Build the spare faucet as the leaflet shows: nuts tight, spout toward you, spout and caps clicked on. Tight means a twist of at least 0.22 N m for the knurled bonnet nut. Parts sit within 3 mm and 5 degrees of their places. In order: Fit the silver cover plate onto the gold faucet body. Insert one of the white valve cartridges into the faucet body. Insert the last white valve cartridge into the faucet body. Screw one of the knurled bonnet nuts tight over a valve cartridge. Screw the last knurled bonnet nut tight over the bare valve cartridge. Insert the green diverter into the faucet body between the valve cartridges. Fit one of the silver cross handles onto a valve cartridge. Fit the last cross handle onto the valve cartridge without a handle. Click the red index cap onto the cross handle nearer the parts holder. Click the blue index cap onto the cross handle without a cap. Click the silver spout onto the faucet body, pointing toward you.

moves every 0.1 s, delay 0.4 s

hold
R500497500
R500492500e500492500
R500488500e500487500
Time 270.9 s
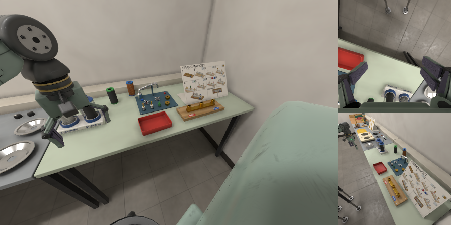C539 R436568310500600500427500432120e411537228

R500490500e500488500
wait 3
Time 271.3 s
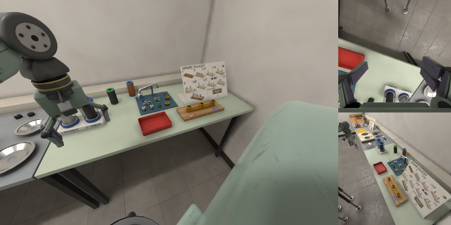C539 R436567310500600500427500432120e412537228

hold
hold
B502498499
B507494496
B514489492
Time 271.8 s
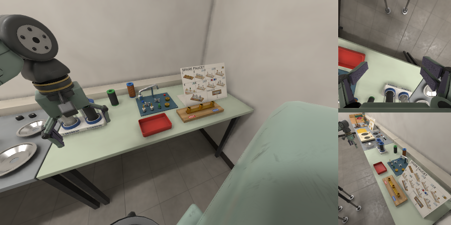C539 R435568310500600500427500432120e411536228

B520483489
R500500501 B526478485
B531473482
B535469479
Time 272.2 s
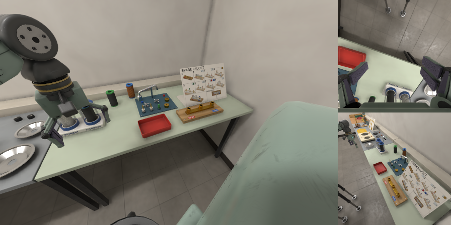C539 R435567310500600500427500432120e411537228

B540465477
B544461475
B547459473
B549456471
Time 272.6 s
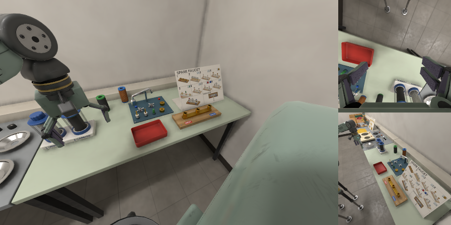C539 R436567310500600500427500432120e411536225

B551455470
B553453470
B552454470
B551455470
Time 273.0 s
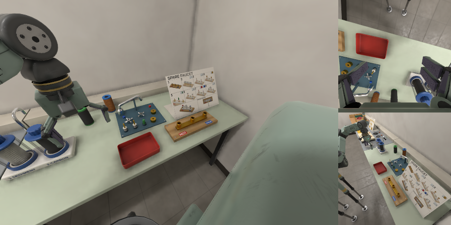C539 R436567310500600500427500432120e411536224

B550455470
B549456471
B545460474
B542463476
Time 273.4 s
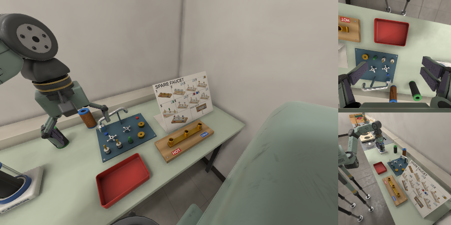C539 R436568310500600500427500432120e411536224

B539466478
B534471480
B529475483
B524480486
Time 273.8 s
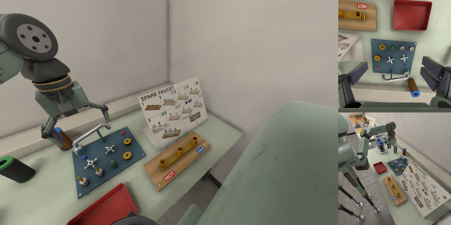C539 R436567310500600500427500432120e411536225

B518484490
B512490493
B505495497
hold
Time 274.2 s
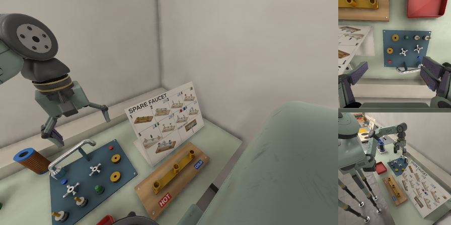C539 R436567310500600500427500432120e411536226

hold
hold
hold
R498505512500494500460
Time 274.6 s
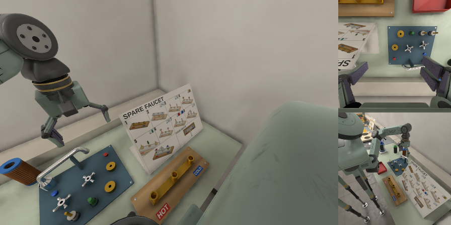C539 R436567310500600500427500432120e411536228

R496510525500487500500
R495515539500480500500e496502534
R496518547500475500500e494506543
R499521550500473501500e494512548
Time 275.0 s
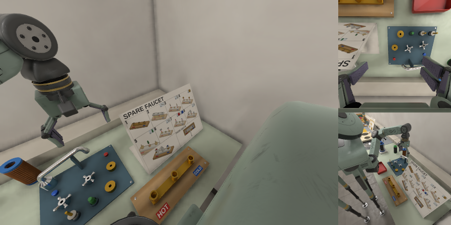C539 R435568310500600500427500432120e411536228

R502523552501473501500e499508548
R505524552501473501500e500513548
R508523551501473501500e503513547
R513524550501472500500e507511546
